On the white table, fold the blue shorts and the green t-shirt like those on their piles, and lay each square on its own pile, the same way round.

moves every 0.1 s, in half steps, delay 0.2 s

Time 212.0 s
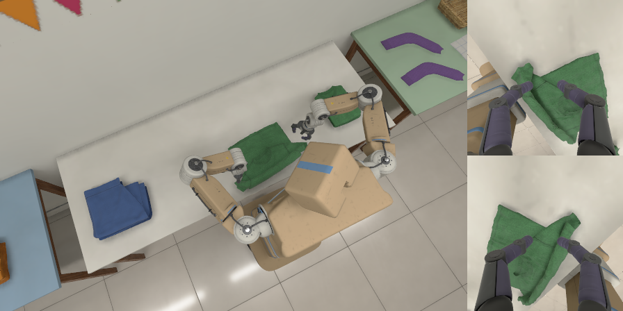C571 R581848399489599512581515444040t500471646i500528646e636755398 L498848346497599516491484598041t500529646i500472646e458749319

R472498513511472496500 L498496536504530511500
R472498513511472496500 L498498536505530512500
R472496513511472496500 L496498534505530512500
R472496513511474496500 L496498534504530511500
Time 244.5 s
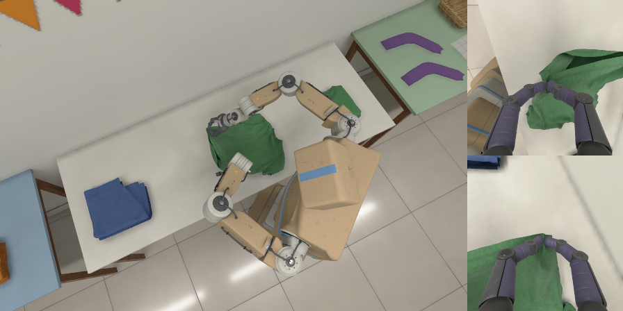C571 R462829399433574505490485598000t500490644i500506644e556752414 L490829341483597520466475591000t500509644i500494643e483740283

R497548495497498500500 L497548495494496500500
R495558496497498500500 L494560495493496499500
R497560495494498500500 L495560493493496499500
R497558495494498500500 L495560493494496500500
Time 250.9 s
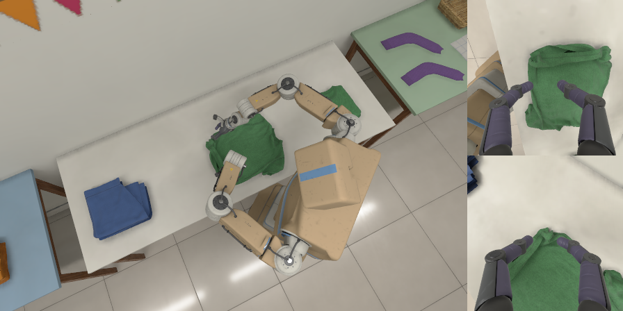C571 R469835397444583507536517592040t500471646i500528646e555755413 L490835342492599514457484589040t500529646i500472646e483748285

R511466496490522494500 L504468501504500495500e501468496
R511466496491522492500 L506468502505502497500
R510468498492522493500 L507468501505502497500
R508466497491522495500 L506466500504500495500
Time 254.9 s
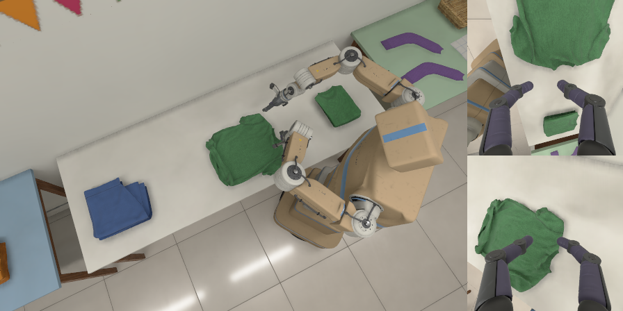C571 R539823428455589511565524573040t500471646i500528646e619748440 L558823375498598521457480588040t500529646i500472646e547739310

hold
hold
R503504497e497512497 L503504497e499516502
R503520497e497528497 L503520497e497538500
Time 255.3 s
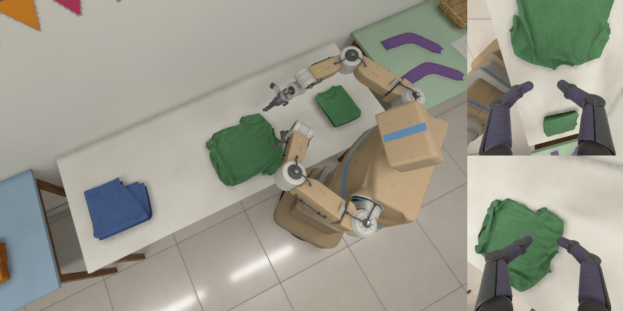C571 R539823428455588511565524573040t500471646i500528646e619748440 L559823375498598521457480588040t500529646i500472646e547739310

R501536498e496546499 L503538497e496556499
R501546498e496556499 L501548498e496566502
R501550498e497556500 L500550497e496568502
R503548497e497554500 L501548498e496564502
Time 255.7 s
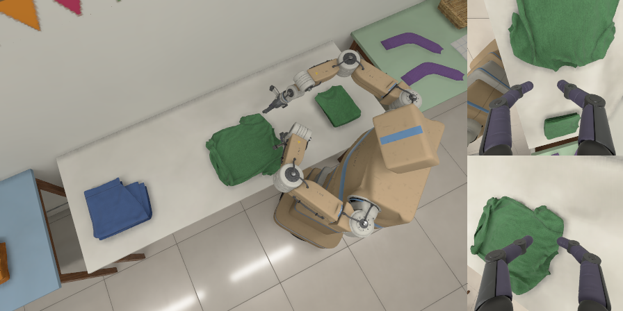C571 R539829428455589511564524573040t500471646i500528646e619753440 L559829374498598521457480588040t500529646i500472646e546746310

R503540497e497550500 L501540498e497556500
R503526497e497542500 L503528497e499548502
R501508498 L503510497e499530502
hold
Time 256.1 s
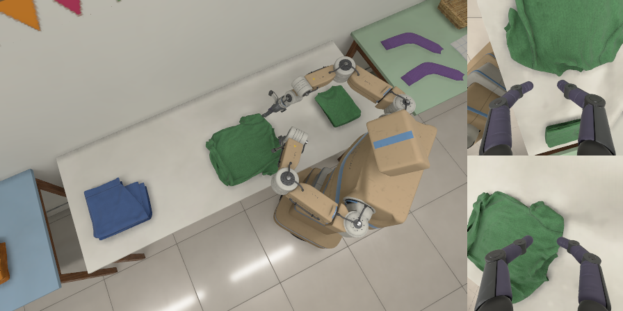C571 R539839428455588511564524573040t500471646i500528646e619765440 L559839375498598521457480588040t500529646i500472646e545760310

hold
hold
hold
R504504501492512501500 L503504497498504499500
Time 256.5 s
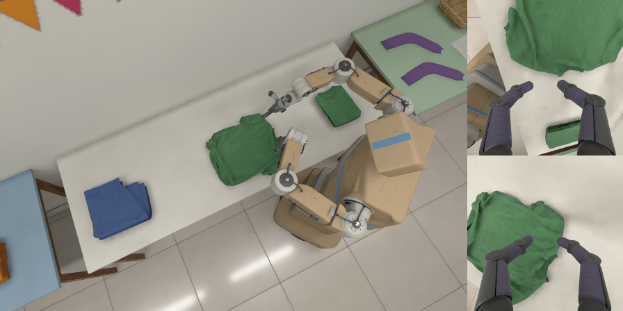C571 R539840428455588511565524573040t500471646i500528646e619767441 L559840375498598521457480588040t500529646i500472646e545764310

R507508504484522500500t500506499i500491498 L503508497497510500500t500493498i500509498e502498504
R509510505482526500500t500503500i500497500 L504510498497512500500t500497500i500503500e503494505
R507510504479528500500t500509498i500488497 L504510498496512499500t500491498i500513497e508492509
R506512505479528500500t500499500i500502501 L505510497496512499500t500501501i500499501e506494508
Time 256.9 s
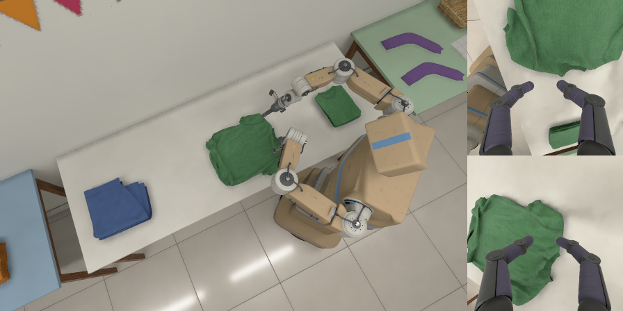C571 R540841428456589509572529563034t500474646i500524646e620768441 L559841375499598520462482591034t500526645i500475646e545763311

R506512505480526501500 L505510497497512500500i500497501e506496508
R506508505482526500500t500496501 L504510495497510500500i500494502e505496507
R506510505482528500500 L504512495496510499500e508494509
R507512504479528500500 L503512497496512499500
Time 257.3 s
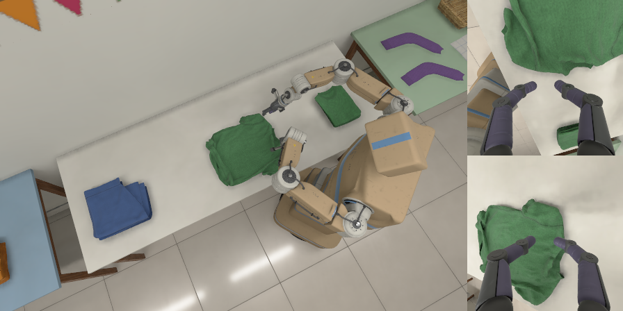C571 R541844430457590504583537542032t500475645i500523646e621771443 L560844374501599517470485594031t500525646i500477646e547762313

R507510504479526500500 L504510498496512499500
R506510505482526500500 L505508497498510499500
R506510505482526500500 L504510495498512499500
R507510504480526501500 L504512495496512499500
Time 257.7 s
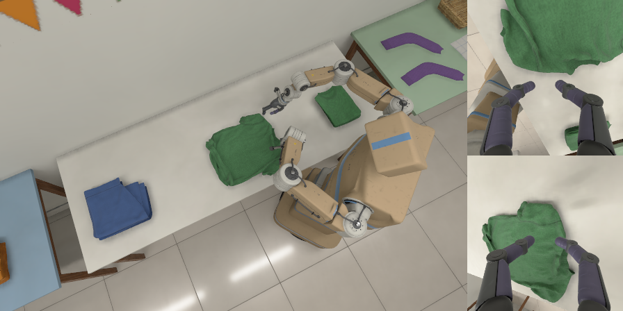C571 R542847431458591499589541518034t500474646i500525646e623775444 L560847374504599513478488597033t500525646i500475647e548761315

R507510504480528501500 L504512495496512499500
R509510505482528500500 L505510497497510500500
R506510505480526498500 L503510497497510500500
R505512504481524497500 L503510497497510500500
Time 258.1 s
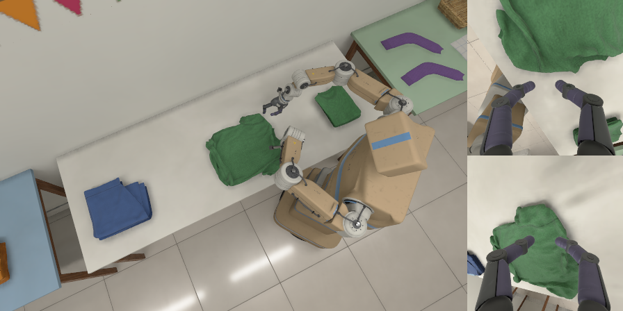C571 R543850433457590494590542493034t500474646i500525646e625779446 L561850374506599510486491599034t500525646i500475647e549763316

R502512504481524494500 L503512497497508500500
R502512504483524493500 L503512497497506500500
R502512504483522493500 L503512497497506500500
R502512504483522493500 L503512497497506500500
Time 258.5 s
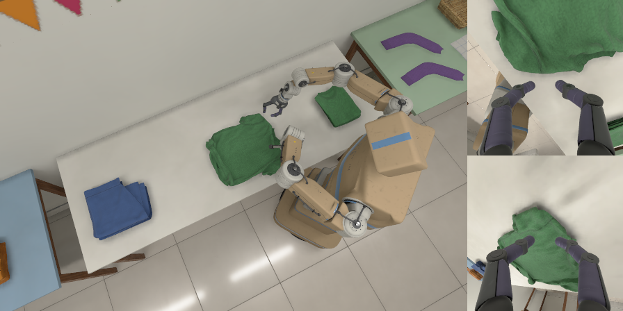C571 R543854434459590489588537470034t500474646i500525646e626782446 L561853374506600507493493600034t500525646i500475647e551764318

R502512504483524493500 L503510497497506500500
R502512504483524493500 L503510497497506503500
R502512504483522493500 L503512497497508503500
R503514505481524491500 L503512497497508500500
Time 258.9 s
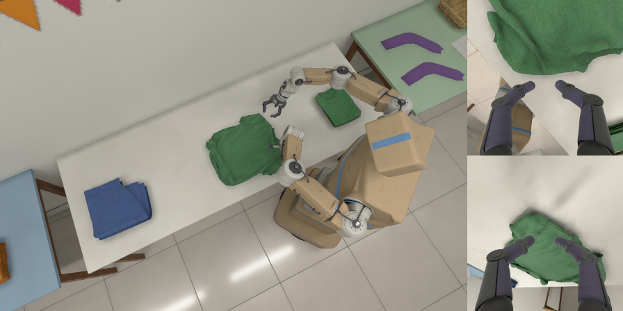C571 R543857436462591484583526451034t500474646i500525646e623783444 L562856374506600505497496600034t500525646i500475647e553765320

R502514504483524493500 L503510497497506500500
R503514503483524493500 L503512497497506500500
R506514502483522493500 L503512497497506500500
R505512504483522493500 L503512497499506502500
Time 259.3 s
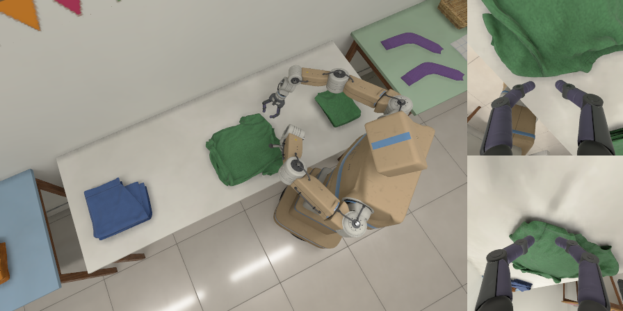C571 R543861438464590477574513434034t500474646i500525646e620784439 L562859374506600502503498600034t500525646i500475647e555767323

R502508504484522494500 L503510497499506502500
R503498503491514498500 L503504497499504502500
R510500498497506497500 L503500497
R508498497 L503498497
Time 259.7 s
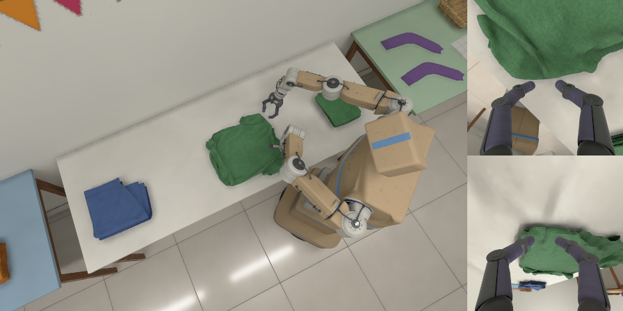C571 R542864439464589472563501423034t500474646i500525646e612784429 L562862374505600500507500600034t500525646i500475647e557769325

hold
R505496494 L501498496
R502506489 L503510497
R499518486 L504524495
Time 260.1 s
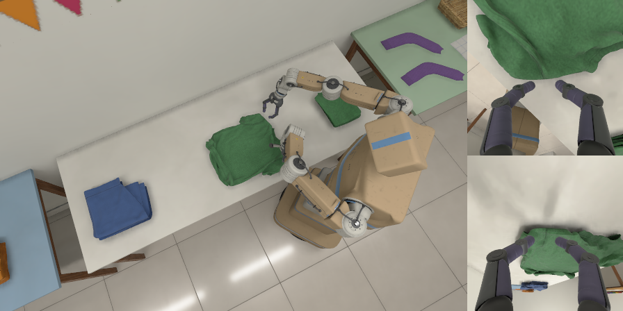C571 R543864439465589472562500422034t500474646i500525646e612784429 L562862374505600500507500600034t500525646i500475647e557769325

R498522485 L504528495
R496522483 L504528495
R495520485 L505528497
R496520486 L505528497
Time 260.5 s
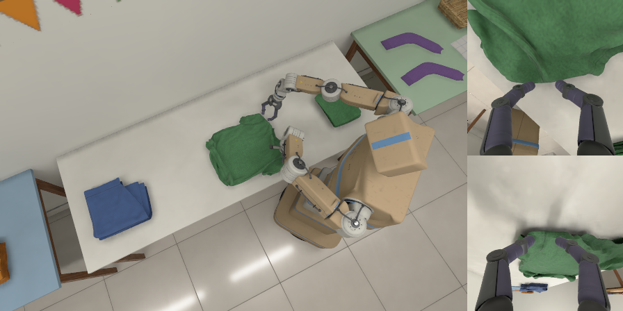C571 R541869437465589472562500422034t500474646i500525646e612787427 L563868374505600499507500600034t500525646i500475647e558772326

R499510489 L504516495
hold
hold
R507496495
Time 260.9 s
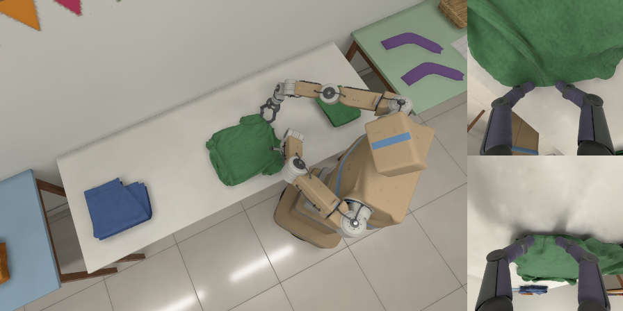C571 R539873436465589472562500422034t500474646i500525646e611790424 L563873374505600499507500600034t500525646i500475647e559776326

hold
hold
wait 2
R505496494 L500498497
R505498494 L500502497
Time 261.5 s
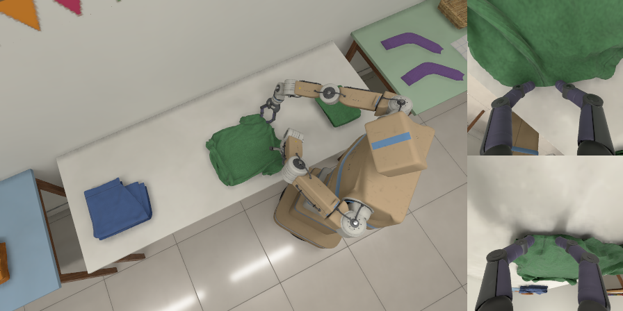C571 R539873436465589472562500422034t500474646i500525646e611790424 L563873374505600500507500600034t500525646i500475647e559776326

R504500493 L503504497
R504500493 L503502497
R504502493 L501502496
R502502494 L501504496
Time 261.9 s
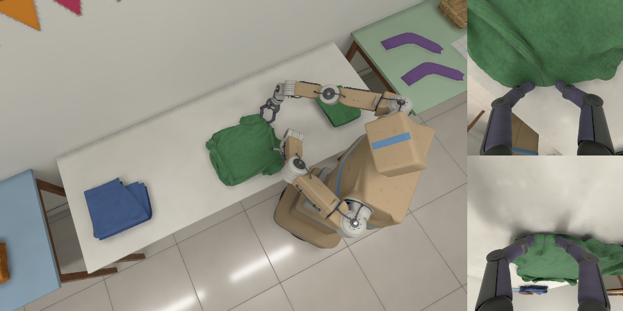C571 R539874435465589472562500422034t500474646i500525646e611791424 L563874374505600500507500600034t500525646i500475647e559776326

R504502493 L503504497
L503504497
R505502494
hold
